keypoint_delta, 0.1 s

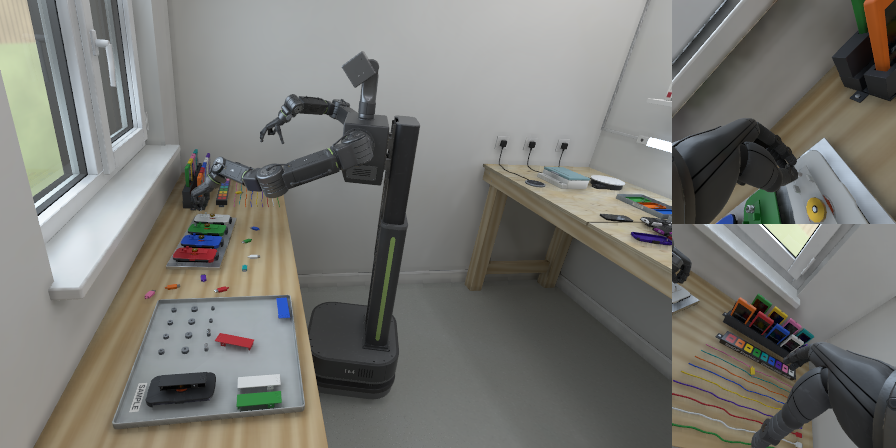R -266 443 1858, 0 100 1, -100 0 8, 81, tips 13 -11 103, 20 90 104, 5 89 105, -8 34 55, -18 33 50. L -495 647 1480, 0 100 -1, 99 1 13, 2, tips 13 -31 104, 20 -44 105, 5 -45 106, -8 -35 50, -18 -34 46. Base. Camera 1525, 3 42 91, 100 -8 0

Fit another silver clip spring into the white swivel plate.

R500500500496500500505500499t500500500m500500500r500500499l500500499 L500506498498499501507500503t499495499i500501500m500505498l500500500 B500500500
